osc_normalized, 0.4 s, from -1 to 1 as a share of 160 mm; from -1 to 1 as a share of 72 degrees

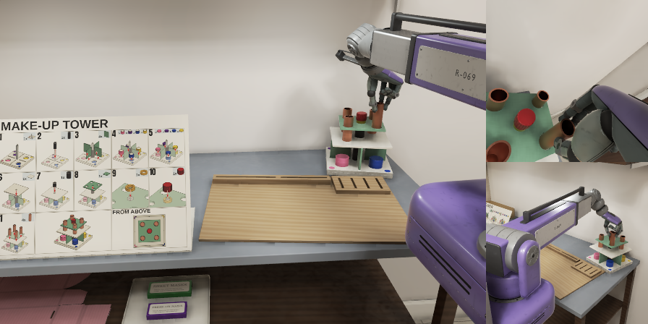R 733 -31 205, 4 -3 -100, 45 -89 5, 20, tips 15 31 122, 24 66 123, 5 64 123, -8 28 64, -17 31 56. Base. Camera -376 524 538, 91 -13 -39, -14 -99 -1

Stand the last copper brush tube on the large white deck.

[0.004, -0.001, -0.013, 0.000, 0.000, 0.000, 0.90, 0.000, 0.000, 0.000, 0.000, 0.000, 0.000, 0.000, 0.000, 0.000, 0.000, 0.000, 0.000, 0.000, 0.000, 0.000, 0.000, 0.000, 0.000]
